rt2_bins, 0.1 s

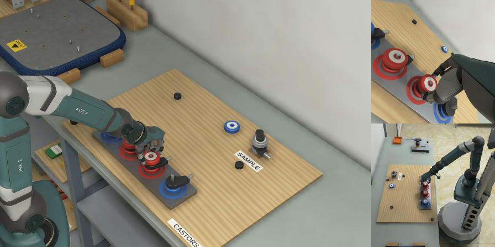R 425 190 81, 0 0 -100, 90 43 0, 26, tips 15 18 124, 15 73 125, 6 44 63. Base. Camera 174 -992 1264, 22 72 -66, 96 -29 0

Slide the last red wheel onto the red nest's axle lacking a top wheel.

0 128 128 127 128 128 128 224 127 120 129 127 136 130 128 128 128 128 128 128
